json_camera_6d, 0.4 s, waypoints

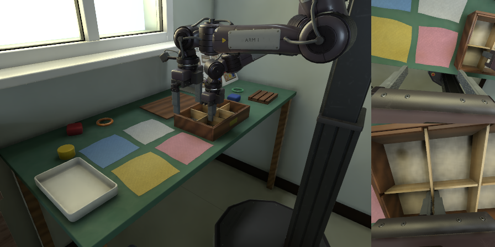R 111 -25 1025, 1 89 45, 65 -35 68, 4. L 8 -65 800, 0 89 45, 59 -37 72, 110. Base. Camera 482, 0 -89 -45
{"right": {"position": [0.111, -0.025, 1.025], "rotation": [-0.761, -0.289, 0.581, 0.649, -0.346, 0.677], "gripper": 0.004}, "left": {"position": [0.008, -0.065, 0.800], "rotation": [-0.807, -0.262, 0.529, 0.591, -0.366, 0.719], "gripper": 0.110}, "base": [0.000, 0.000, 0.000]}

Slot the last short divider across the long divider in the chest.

{"right": {"position": [0.111, -0.019, 1.028], "rotation": [-0.760, -0.290, 0.582, 0.650, -0.349, 0.675], "gripper": 0.000}, "left": {"position": [0.008, -0.065, 0.800], "rotation": [-0.807, -0.263, 0.529, 0.591, -0.365, 0.720], "gripper": 0.110}, "base": [0.000, 0.000, 0.000]}
